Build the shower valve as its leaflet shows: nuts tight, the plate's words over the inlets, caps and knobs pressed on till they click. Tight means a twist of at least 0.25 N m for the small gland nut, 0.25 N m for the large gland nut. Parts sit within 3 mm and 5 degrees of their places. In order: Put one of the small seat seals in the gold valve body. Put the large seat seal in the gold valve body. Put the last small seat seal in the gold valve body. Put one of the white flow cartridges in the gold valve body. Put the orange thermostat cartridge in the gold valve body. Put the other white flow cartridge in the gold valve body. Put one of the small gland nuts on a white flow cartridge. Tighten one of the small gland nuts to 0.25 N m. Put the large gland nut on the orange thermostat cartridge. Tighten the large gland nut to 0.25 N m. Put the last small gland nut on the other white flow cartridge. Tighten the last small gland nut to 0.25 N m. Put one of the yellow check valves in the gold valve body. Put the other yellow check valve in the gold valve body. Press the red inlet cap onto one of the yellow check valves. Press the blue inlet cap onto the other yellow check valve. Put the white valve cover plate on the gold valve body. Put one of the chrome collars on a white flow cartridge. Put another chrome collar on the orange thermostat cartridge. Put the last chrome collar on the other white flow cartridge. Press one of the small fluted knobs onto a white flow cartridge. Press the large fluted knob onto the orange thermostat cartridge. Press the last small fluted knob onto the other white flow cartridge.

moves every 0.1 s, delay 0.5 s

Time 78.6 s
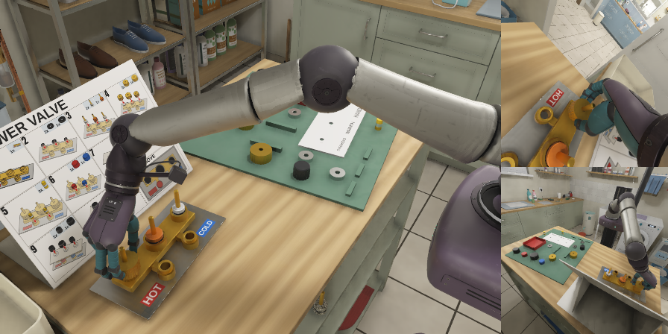C540 R442665377500600500464500407039t514519624i524574625m506573625r490543556l478542551e530580396

R503501501501560500500t506536488
R503501502501555500500
R502502502501552500500
R502501501501550500500
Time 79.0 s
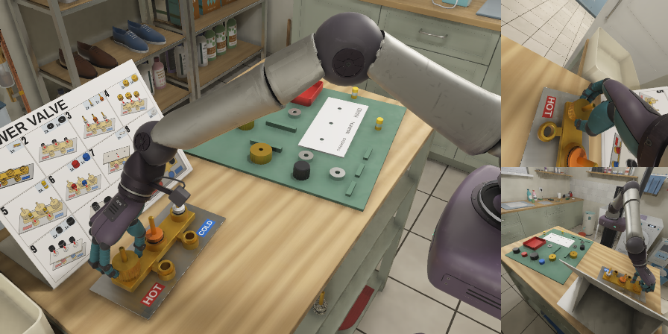C540 R442665377501600500415500447039t513519624i524573625m506573625r490543555l478542551e536564388

R502500500501550500500
R501500500502552500500e510578422
R501499499502554500500
R501499499502557500500
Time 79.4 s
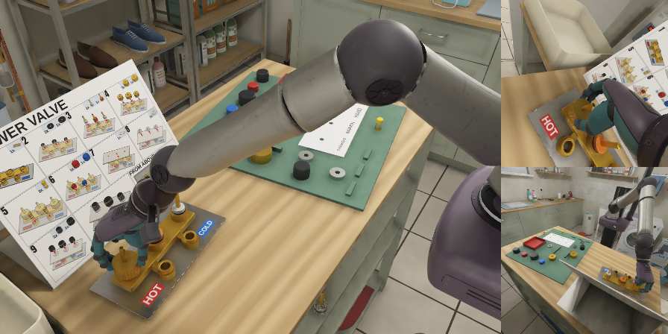C540 R442665378501600499401501513039t515519624i524574625m506572625r490543555l478542551e539562359

R501500499501561500500
R501500500501560499500
R501500500501554499500
R501500500501540499500
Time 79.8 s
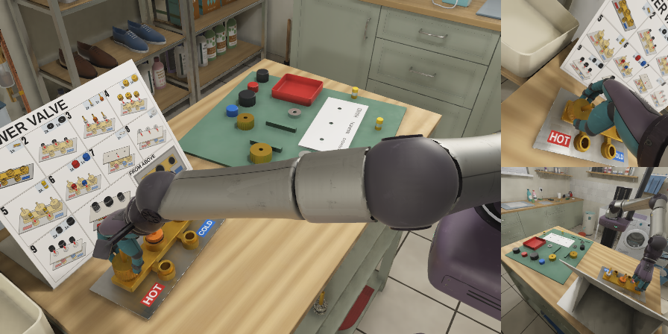C540 R442665378500600499426501568039t516518624i524573625m506571625r490543555l478542551e542584331

R502499500501523499500
hold
Rt508538487
hold
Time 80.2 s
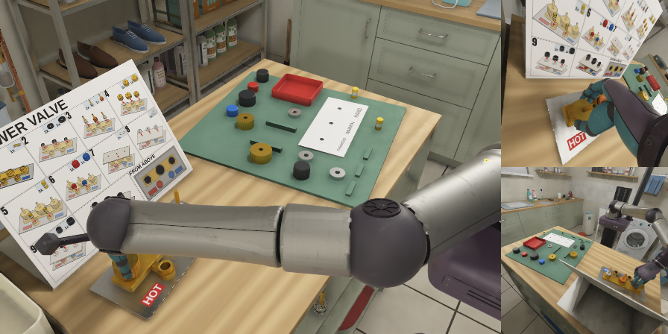C540 R442665378499600499487501599039t513518624i524572625m505572625r490543555l478542551e536601337

hold
Rt504520496i499491498m500491497
R501497500t499500500i500499500m500499500
Rt500498500i500502500m500502500
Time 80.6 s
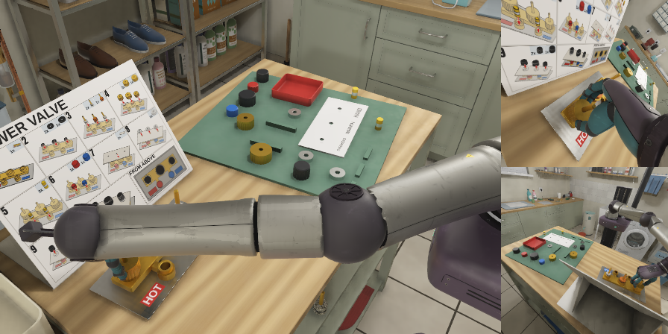C540 R442665378499600500507500600039t512518624i524572625m505572625r490543555l478542551e532604346

R502498500500497500500t500496500i500504500m500504500
R502498499500486500500t502492500i500510500m500510500r500499502l500499501e510496477
R503499499500473500500t503493500m501510500r500498506l501497503
R502498499500458500500t502497500i500505500m501505500r500499504l500499504
R503498500500447500500t501501500r500497504l500499503e527470459
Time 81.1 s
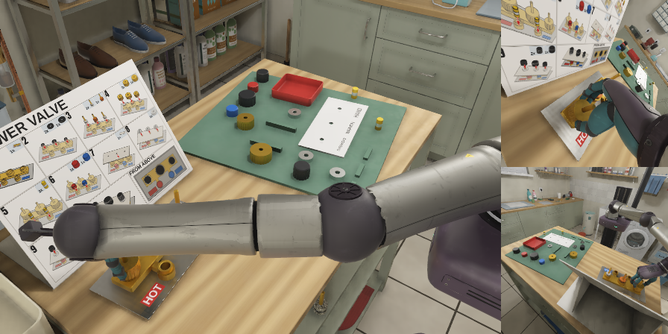C540 R442665378500600500507500600043t512516624i524573625m505573626r490543555l478542551e531604346

R503499501501442500500t501503500i500499500r500499505l500500506
R503500501501441501500
R503500500501444501500
R503500500501447501500r500500502
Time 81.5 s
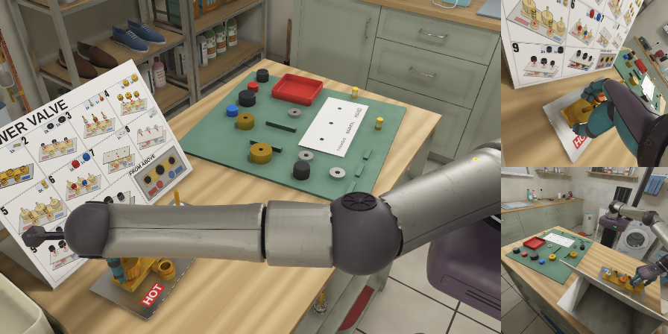C540 R441665378500600499488501599059t514509624i524582625m506582625r490541559l478540553e534602340

R503500500501450501500
R502499499500451501500
R501497498500450501500e490458598
R500495498499446501500
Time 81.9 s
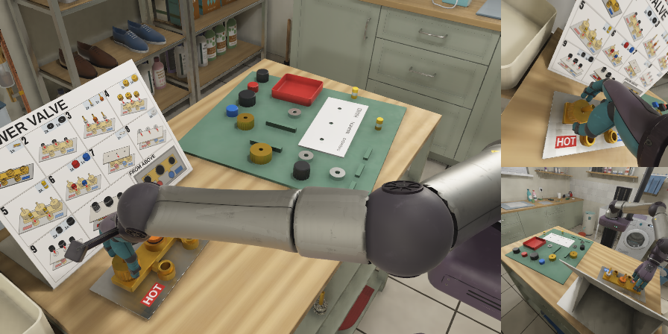C540 R442665378501600499428501570056t515511624i524582625m506582625r490540564l478539559e542589330

R499494498499442501500
R498493500498440501500
R498494501498439502500e487529560
R499496501498438501500
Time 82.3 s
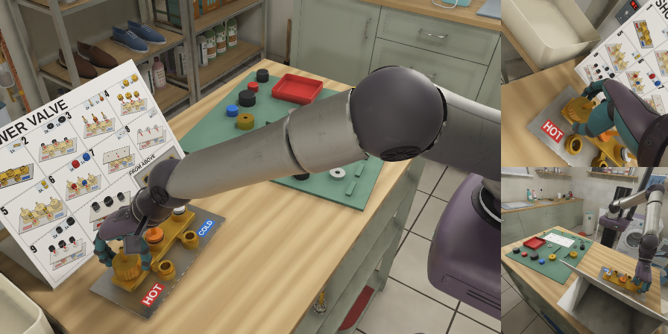C540 R443666378501600500401501517056t515512624i524582625m506582625r490540566l478540559e540566350

R501497501498439501500
R502498502499444500500
R502498503499453500500
R503498503499469500500
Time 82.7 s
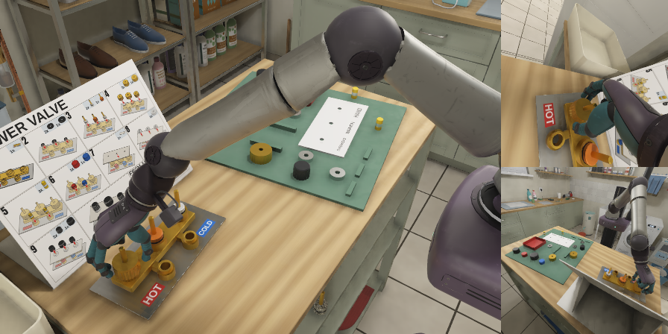C540 R442665377501600501418502443056t515512624i524582625m506582625r490540566l478540559e536564387

hold
hold
hold
hold
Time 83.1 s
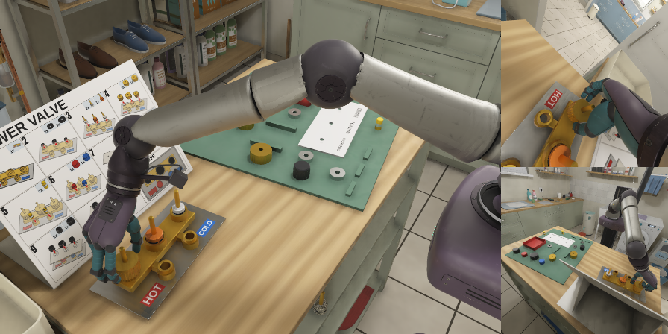C540 R442665377500600501465501406056t515512624i524582625m506582625r490540566l478540559e530577394

hold
hold
R502499500
hold
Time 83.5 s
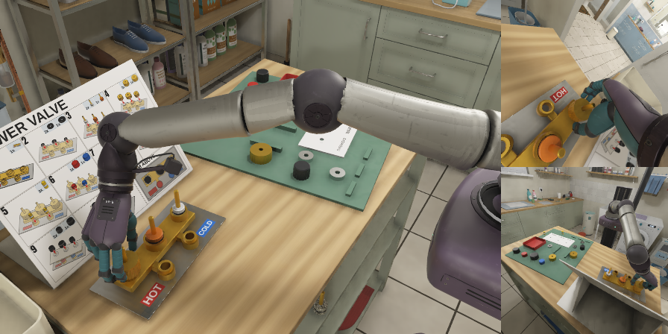C540 R442665378500600500484500401056t515512624i524582625m506582625r490540566l478540559e527590395

hold
R502499500t500505500i500495500m500495500
R502500500
Ri500495500m500495500
Rt500504500i500495500m500495500
Rt500504500i500495500m500495500
Rt500504500i500501500m500499500
Rt500506499i500497500m500497499
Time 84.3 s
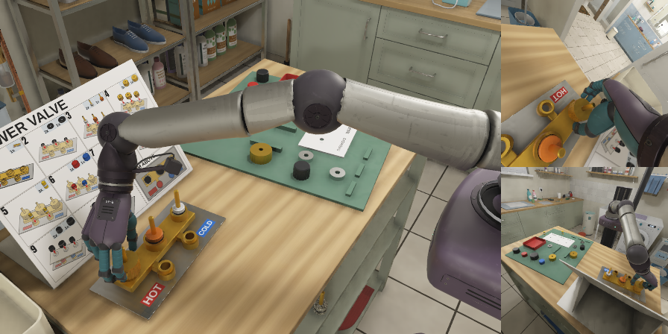C540 R442665378500600500484500401051t515514624i524579625m506580626r490540566l478540559e527590395

R502499501500502500500t501520496i499490498m500490497r500501498l501500498
R502499500500513500500t503532490i498482496m500483494r500500497
R502499500500527500500t504535488i498481495m499481493l501500497
R502498500500542500500t504536488i498480495m499480493r500500497
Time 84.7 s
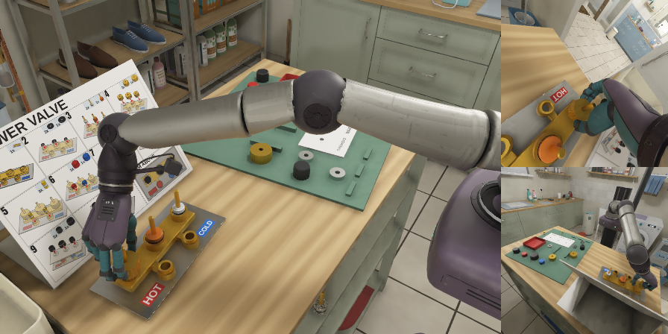C540 R442665378500600500484500401043t515517625i524575625m506575626r490540566l478540559e527590395

R502498500500553500500r500500497l500500498e519441485
R502498500500558500500m500481494r500500497l500500498
R502499500501561500500r500500497l500500498
R503499501501561500500
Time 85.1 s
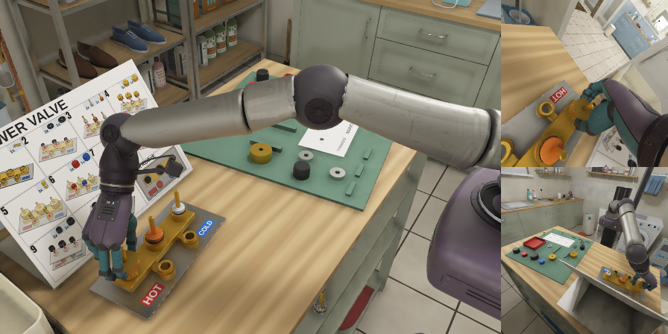C540 R442665378500600500476500403040t515520624i524575625m507574625r490540564l479540558e528588395

R503500501501561500500r500501497l500501498
R503500501501558500500e509502405
R503501501501554500500
R502500501501552500500t505535488r499501499l500501498
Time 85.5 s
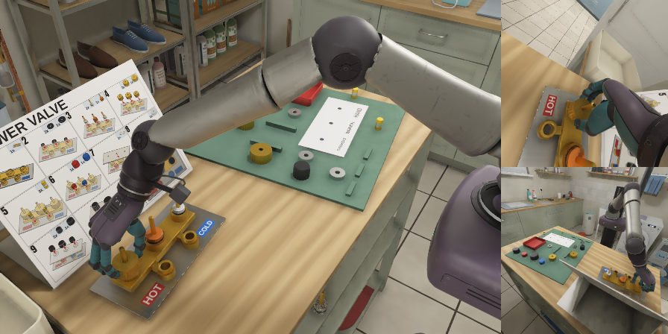C540 R442665378501600500418501442039t514520624i524574625m506574625r490540560l479540555e535564388

R502499501501551500500
R501499500502552500500
R501498500502554500500m499482494r500501499e506582441
R501498500502556500500
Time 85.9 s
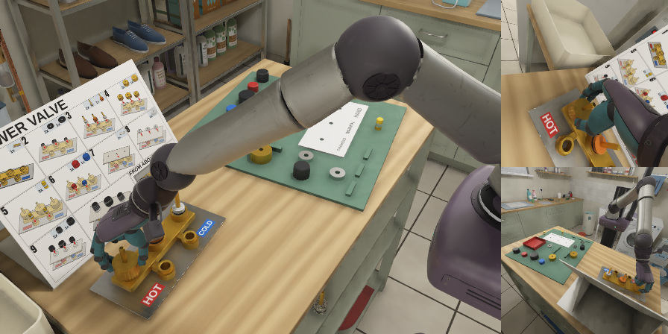C540 R442665378501600499400501509039t515520624i525574625m507574625r491541557l479541553e539562361

R501499500502558499500
R501499500502559499500t501537487m499484494r500501499
R501499500502554499500
R501499501502544499500
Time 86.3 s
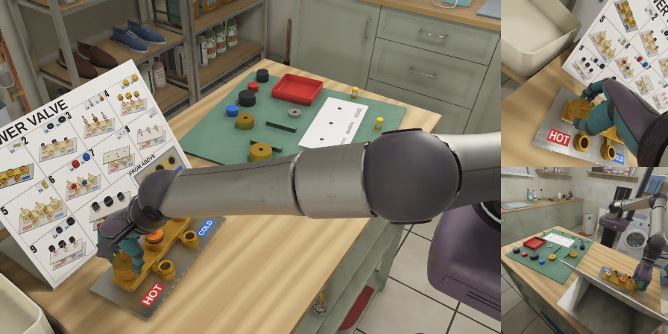C540 R442665378500600498424501565039t518519624i525574625m506572625r490542557l478541551e543583332

R502498501501527499500
R503498501501513499500
Rt507538487
hold
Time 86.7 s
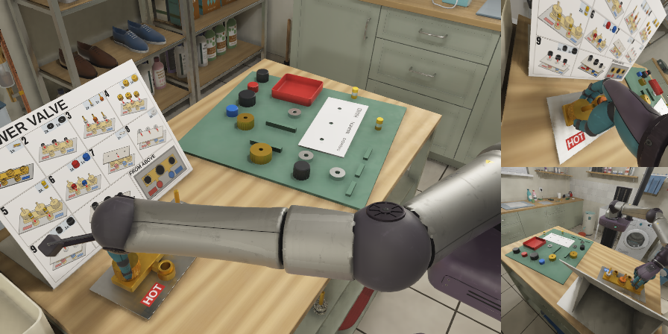C540 R442665378499600499475501597039t515518624i524573625m506572625r490543556l478541551e539598332

hold
Rt505528493i498488497m500489496
R502497501t501508499i499496499m500497499
Rt499499500i500501500m500501500
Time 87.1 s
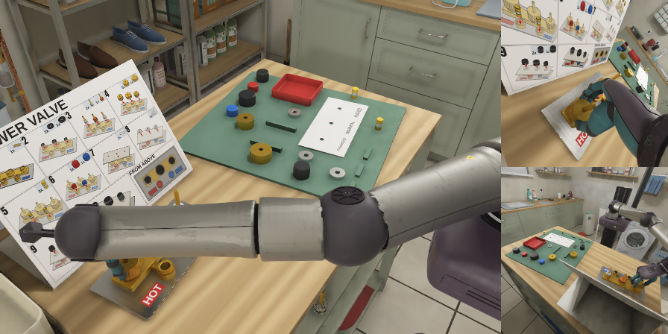C540 R442665378499600500507500600039t513518624i524572625m505572625r490543556l478541551e532604345

R502497501500498499500t499497500i501503500m500503500
R502498500500486500500t500495499i501506500m500506500r500500501
R503499499500472500500t501494499i500509500m500509500r500499502l501498503
R503499498500457500500t502495500i500506500m501506500r500498506l501498505e528481451
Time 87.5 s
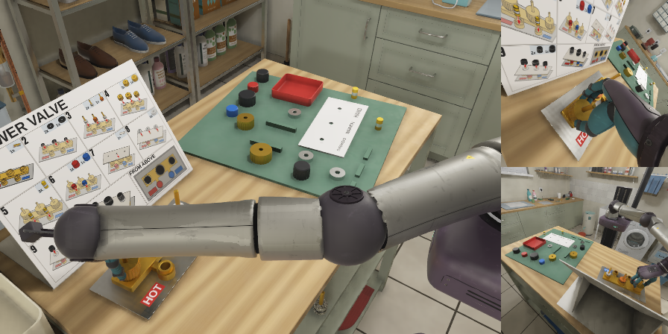C540 R442665378500600500507500600040t514518624i524573625m505572625r490543556l478541551e532605345

R503499499501447500500t502499500r500499504l500499504
R503500500501443500500t501502500i500501500m501501500r500499506l500499502
R503500500501443500500r500499505l500500502
R503500500501446500500e505440518
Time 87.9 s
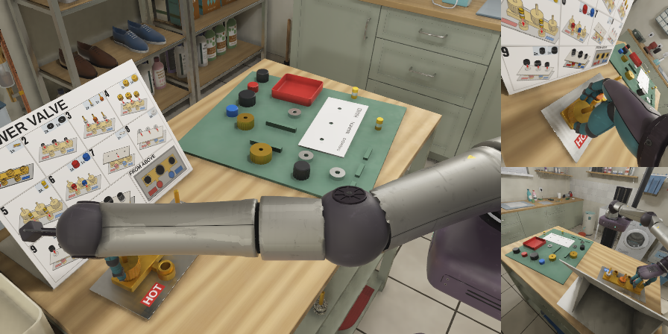C540 R442665378500600499499501600050t513512624i524577625m505577625r490543556l478541551e532604344

R503500500501448501500
R503500500500450501500r500500501l500500502
R502499499500450501500
R501497498500450501500e490455596
